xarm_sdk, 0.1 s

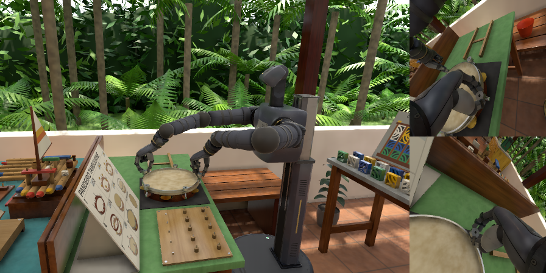R 714 36 70, 0 0 -100, 99 -17 0, 16, tips 14 30 123, 24 62 125, 6 61 125, -9 40 60, -21 40 54. L 448 97 69, 0 0 -100, -71 71 0, 17, tips 16 -31 124, 23 -64 125, 6 -62 125, -10 -40 59, -21 -40 53. Base. Camera 651 1300 581, -17 -95 -26, -99 17 4
right.set_servo_cartesian([714.1, 36.3, 69.7, 180.0, 0.1, 80.3])
right.set_gripper_position(144)
right.move_thumb(14.0, 30.5, 123.5)
right.move_index(24.2, 62.1, 125.3)
right.move_middle(6.4, 61.3, 124.5)
right.move_ring(-9.5, 40.0, 60.2)
right.move_little(-20.8, 40.0, 54.3)
left.set_servo_cartesian([448.1, 96.5, 69.1, 179.7, 0.1, -135.1])
left.set_gripper_position(148)
left.move_thumb(16.4, -31.2, 123.7)
left.move_index(23.4, -63.5, 124.9)
left.move_middle(6.4, -62.3, 124.8)
left.move_ring(-9.8, -39.9, 59.1)
left.move_little(-21.3, -39.8, 53.4)
base.move(0.0, 0.0, 0.0)

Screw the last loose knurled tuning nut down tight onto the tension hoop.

right.set_servo_cartesian([713.3, 36.5, 70.5, 180.0, 0.1, 67.3])
right.set_gripper_position(13)
right.move_thumb(17.1, 44.1, 119.2)
right.move_index(22.2, 53.6, 122.4)
right.move_middle(6.2, 56.4, 122.8)
right.move_ring(-9.5, 41.0, 57.2)
right.move_little(-20.8, 39.9, 52.3)
left.set_servo_cartesian([448.3, 96.7, 69.9, 179.7, 0.0, -152.1])
left.set_gripper_position(16)
left.move_thumb(15.8, -45.9, 118.9)
left.move_index(22.3, -55.9, 122.8)
left.move_middle(6.3, -55.3, 122.4)
left.move_ring(-9.8, -41.0, 57.0)
left.move_little(-20.9, -40.4, 52.8)
base.move(-0.1, 0.0, 0.0)
